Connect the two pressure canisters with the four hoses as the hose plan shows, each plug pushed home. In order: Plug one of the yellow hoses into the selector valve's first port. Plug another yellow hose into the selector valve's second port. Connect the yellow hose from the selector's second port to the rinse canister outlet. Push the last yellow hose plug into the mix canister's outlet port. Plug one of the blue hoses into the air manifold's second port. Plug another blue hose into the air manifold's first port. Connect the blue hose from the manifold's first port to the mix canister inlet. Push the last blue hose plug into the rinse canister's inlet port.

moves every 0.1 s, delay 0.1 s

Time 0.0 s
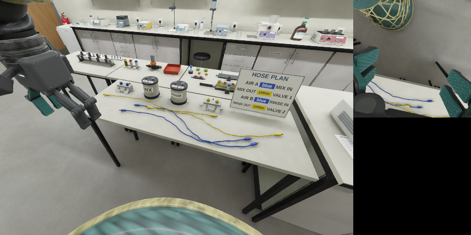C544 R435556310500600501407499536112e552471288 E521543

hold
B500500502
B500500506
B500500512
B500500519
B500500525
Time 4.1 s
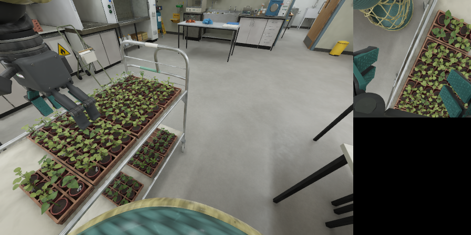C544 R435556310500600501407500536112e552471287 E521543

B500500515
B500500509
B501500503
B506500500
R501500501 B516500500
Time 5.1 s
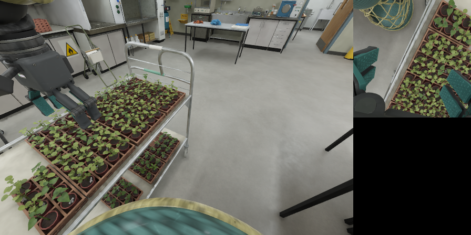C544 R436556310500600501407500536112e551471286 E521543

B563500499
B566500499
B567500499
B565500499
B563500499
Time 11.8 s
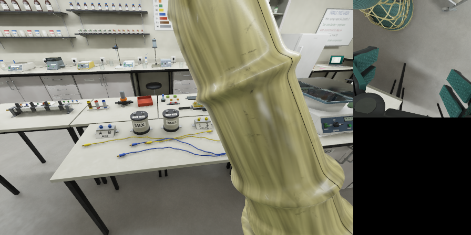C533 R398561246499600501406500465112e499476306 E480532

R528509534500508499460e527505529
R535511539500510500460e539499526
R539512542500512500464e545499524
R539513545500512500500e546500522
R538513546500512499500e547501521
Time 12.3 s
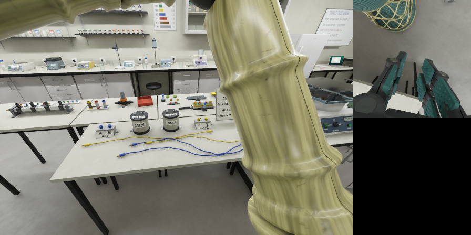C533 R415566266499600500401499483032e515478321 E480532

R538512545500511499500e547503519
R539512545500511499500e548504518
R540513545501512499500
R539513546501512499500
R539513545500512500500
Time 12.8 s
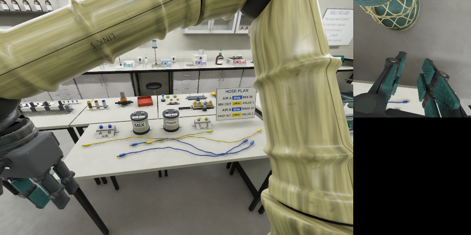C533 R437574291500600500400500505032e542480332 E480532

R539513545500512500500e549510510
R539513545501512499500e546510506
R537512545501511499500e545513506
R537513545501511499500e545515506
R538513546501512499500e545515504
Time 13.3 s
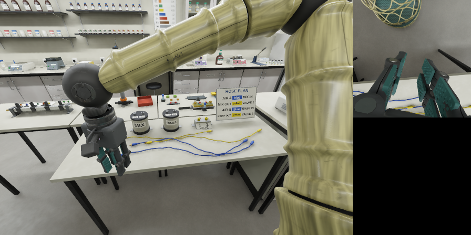C533 R458581316499600500404500527032e570487338 E480532

R539513546501512499500e544517503
R539512546501512499500e543518502
R538512546501512499500e541519500
R537513546501511499500e539519499
R538513546501511499500e537520498
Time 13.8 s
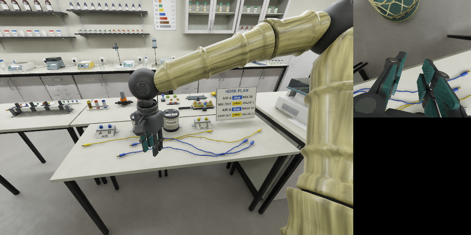C533 R480588342500600499412500548032e594498340 E480532

R538513546501512500500e536520497
R538513546501512500500
R538513547501512499500
R538513547501512499500
R537513547501512499500
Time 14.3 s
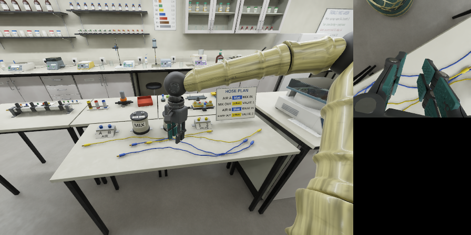C533 R501596367499600499425500566032e614510339 E480532

R538514547501512499500
R538514546501512499500e517513496
R537514546501511499500e513509496
R537514547501511499500e511510498
R537515547501512499500
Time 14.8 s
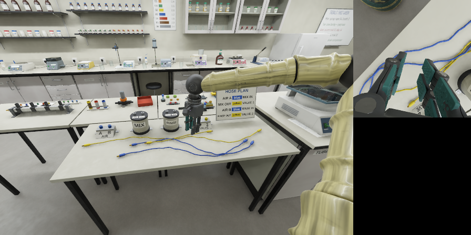C533 R522605392499600499442500581032e626520337 E480532

R537516547501512499500
R537517547501512499500
R536518547501512499500
R535520547501512499500
R533524546501512499500
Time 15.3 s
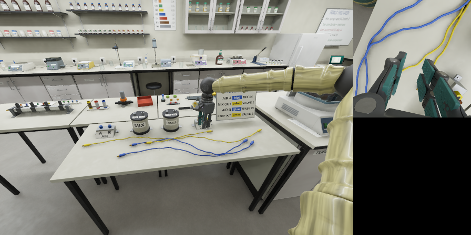C533 R543615417500600499462501592032e630528338 E480532

R529528543501511499500
R519533534501510499500
R509535524502509500500
R502529515502506500500
R499519509501504499500
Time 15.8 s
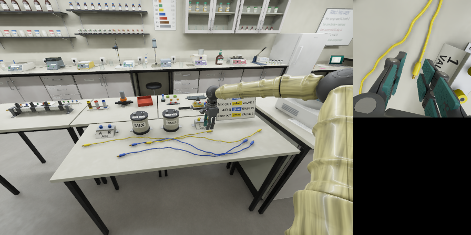C533 R555632435499600499480501598032e626536345 E480532

R498509505
hold
R498498500
hold
hold
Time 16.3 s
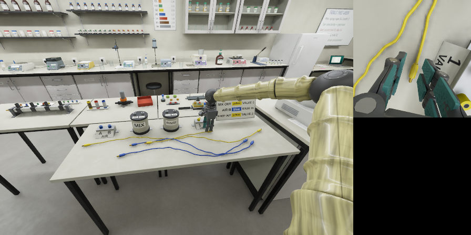C533 R554636437500600500482500598032e624537348 E480532

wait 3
R500499499
hold
hold
R500499500
R501504502
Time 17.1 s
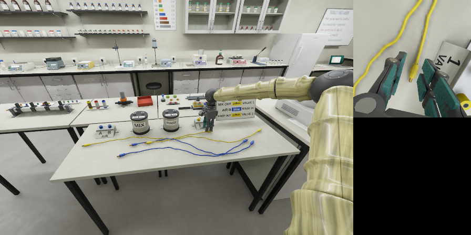C533 R554636437500600500482500598032e624537348 E480532

R503513506
R503519507
R501519503
R500513500
hold
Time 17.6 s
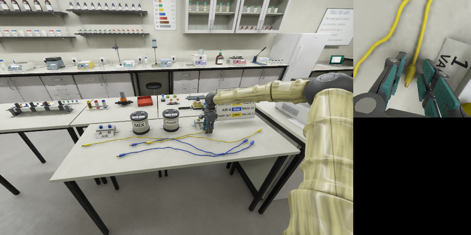C533 R555644439500600499482501598032e623540350 E480532

hold
hold
hold
R499500500500500500468
hold
hold
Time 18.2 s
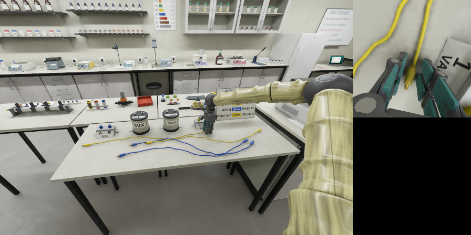C533 R555645439500600500482500598020e622541351 E480532

R500499499
hold
hold
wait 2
R499488499
R499478499500502502500
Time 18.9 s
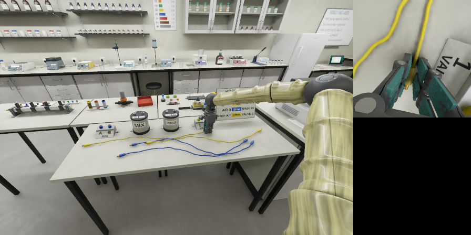C533 R555645439500600500482500598014e623541351 E480532

R498477499500510507500
R498481499499517512500
R497483501499520515500
R496483502501520516500
R494483502503519517500
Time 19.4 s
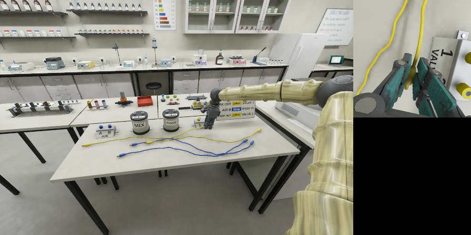C533 R554634439484599501504500600014e630542345 E480532

R493484502504518518500
R493485504505518519500
R493485506506517519500
R492486506508516519500
R490486506510515519500
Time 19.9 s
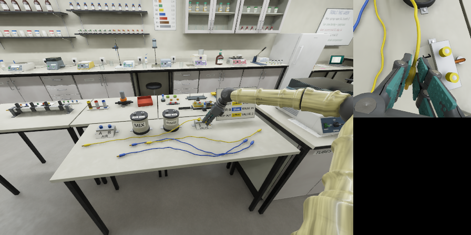C533 R551625441455587518538500593014e645550334 E480532

R490487506511514519500
R490488507512514519500
R491489508514513519500
R491490508515512518500
R493492507512509515500
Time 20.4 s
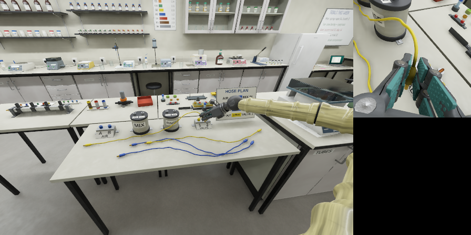C533 R547618446437561549561500579014e656561324 E480532

R494495506510506511500
R494498505509506509500e496486502
R494497505509505509500e486465507
R495497506510505510500e478452513
R497499508512507511500e476463517
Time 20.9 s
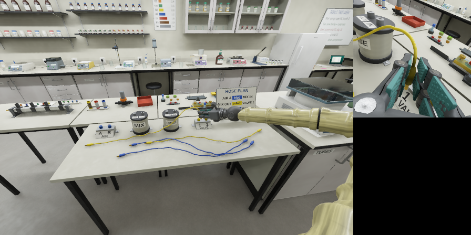C533 R543616449434534567571500570014e654557323 E480532

R498501511514508512500
R499505512515508512500
R501508512513506510500
R499508511508503506500
R496505507
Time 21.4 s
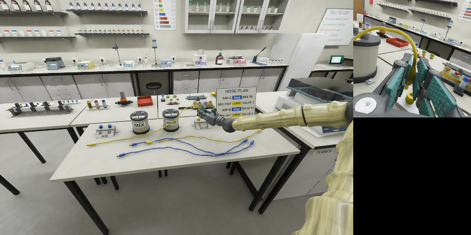C533 R543617455438503579579500562014e645550333 E480532

R496501503
hold
hold
hold
hold
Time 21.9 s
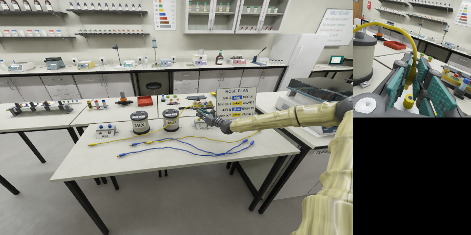C533 R542618457439500579579500561014e643552337 E480532

hold
R500499499
R502501501
R506504505
R507506507
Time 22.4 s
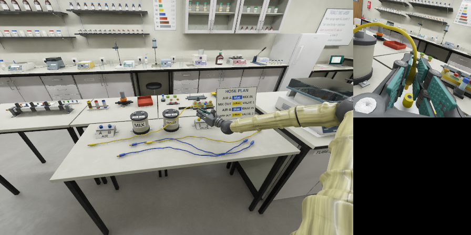C533 R542619457439500579579500561014e643552336 E480532

R504507504
R501506501500501500500
R500504499
R499504499
R499504499
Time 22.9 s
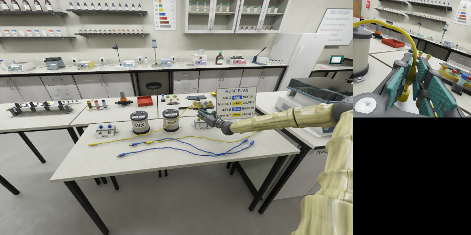C533 R544622459439500580580500561014e643553338 E480532

R499505499
R499504499
R500504499
R500503499
hold
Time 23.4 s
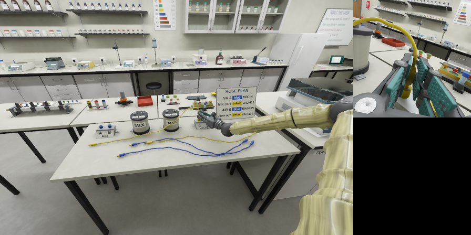C533 R544624459439499580580500561014e642554339 E480532

hold
R500507499
R501513499
R501520499
R501526499
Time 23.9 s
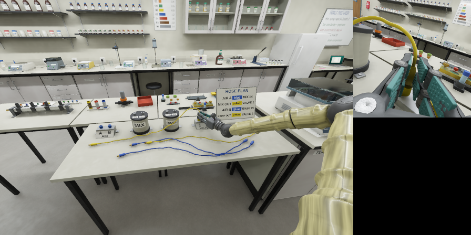C533 R544626459439498579579500561014e641555340 E480532

R501525499
R500523499
R501513499
R501502500
R501497499
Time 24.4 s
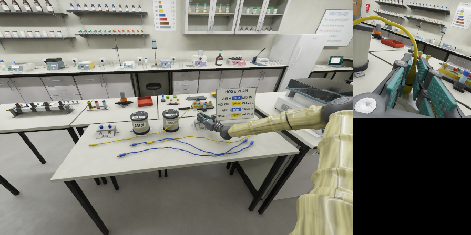C533 R544628460440496580580499560014e640556342 E480532

R500494499
R500494499
R501494498
hold
hold
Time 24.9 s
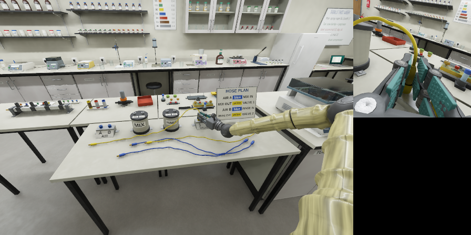C533 R544627459439500579579500561014e641555339 E480532

R501495498500500500518
hold
R501498498
R500500498
R504497492
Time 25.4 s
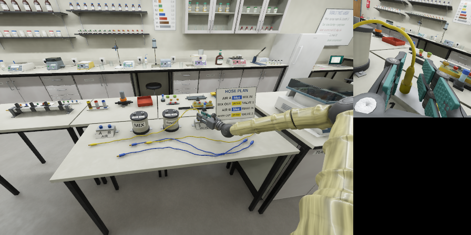C533 R545626459439500579579500561032e642555339 E480532

R511492483500498500500
R516490477500492500500e521499476
R518492476500486499500e514487479
R519493478499482498500e501471488
R522494479498478498500e490461496
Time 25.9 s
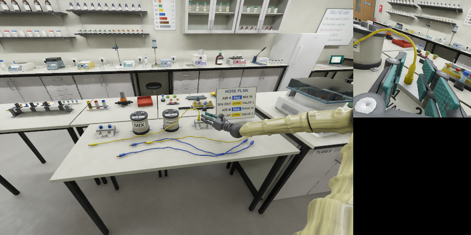C533 R552623449429501570570500571032e650553329 E480532

R526493480498476497500e485464502
R533495483497475495500e482470506
R538496487497475493500
R540498490497475491500
R541498492497475490500
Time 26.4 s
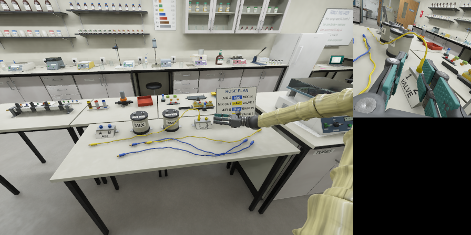C533 R570620439406512532533499595032e642536330 E480532

R542498494497476488500
R542499495498477486500
R542499497500478484500
R543499499501480482500
R543499500503481481500
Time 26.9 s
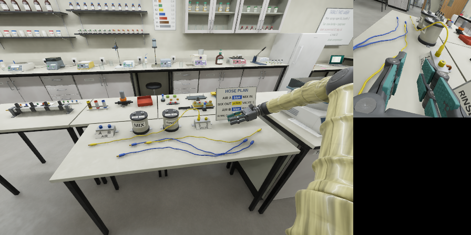C533 R594620436408537492491500600032e629533341 E480532

R543500500504483480500
R543501500505485479500
R541501500507486478500
R540501500508488477500
R539500501509489477500
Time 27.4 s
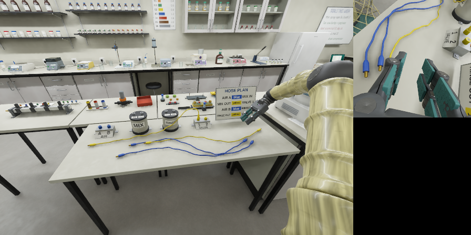C533 R617622436433570475464499593032e617531348 E480532

R538501501510490476500
R537503500511492476500
R535505500512494476500
R531510500513495476500
R523518501513496476500
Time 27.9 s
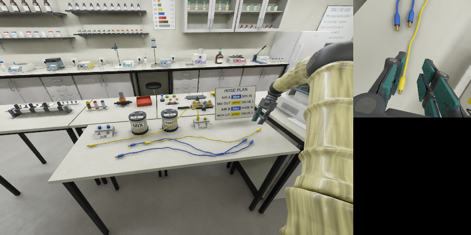C533 R638625437472595485451500587032e607519346 E480532

R515522501512497479500
R506521501509498484500
R502516500505499490500
hold
R502505500
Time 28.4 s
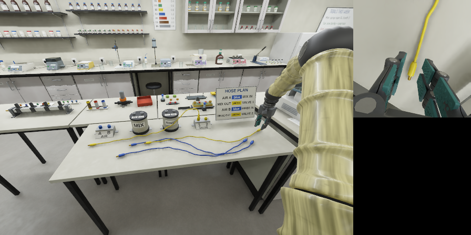C533 R646634438500600499448500585032e601511347 E480532

R502504502
hold
R501503501
R499504502501499500500
R497509503
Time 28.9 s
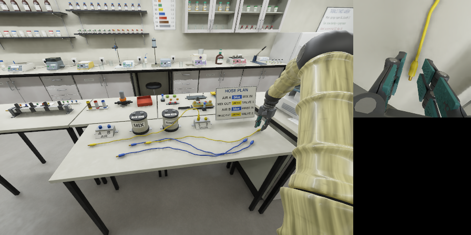C533 R646637438500600499448500585032e600513348 E480532

R497516503
R498517502500499499500
R500513501
R501508499
R502504499
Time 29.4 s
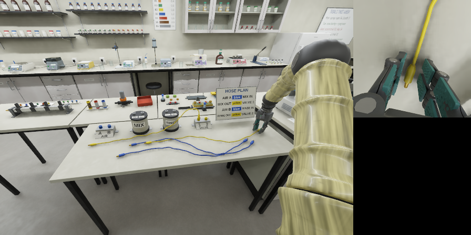C533 R646644440500600500446500584032e602518351 E480532

hold
R501502500
hold
R499497499
R499488499
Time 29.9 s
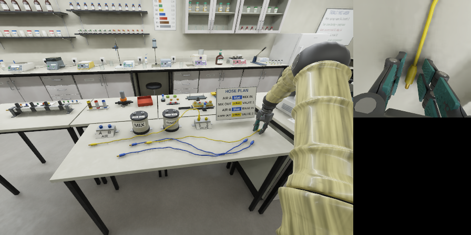C533 R648645440500600500446500584032e604520352 E480532

R501475498
R502462494
R506460484
R513469471
R513491471
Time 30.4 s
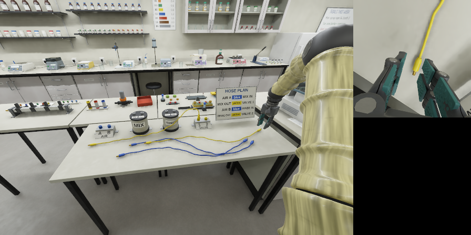C533 R650630435500600500446500584032e602510345 E480532

R505520488
R496534508
R490525521
R486507523
R486496516
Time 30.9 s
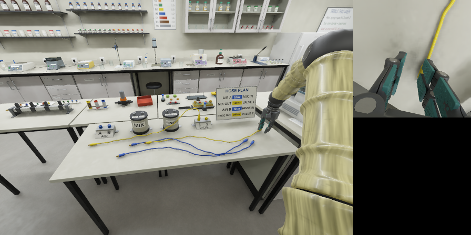C533 R649639435500600499446500584032e603513345 E480532

R488494509
hold
R493497500
hold
hold
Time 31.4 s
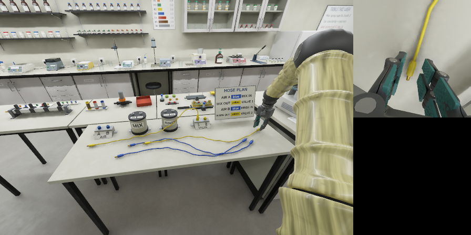C533 R643638439500600500446500584032e596513348 E480532

hold
hold
R504505500
R507506500
hold
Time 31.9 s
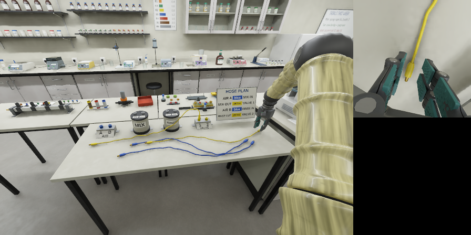C533 R647637440501600500446500584032e602515350 E480532

hold
hold
hold
R494503498
R494511498
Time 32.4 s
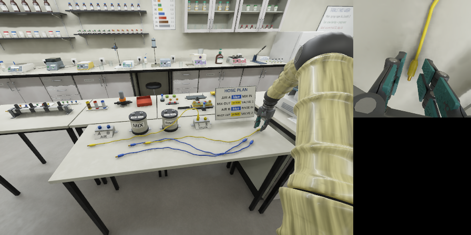C533 R645639439500600500446500584032e598514348 E480532

R496513499
R498512499
R500508499
R502504500
hold
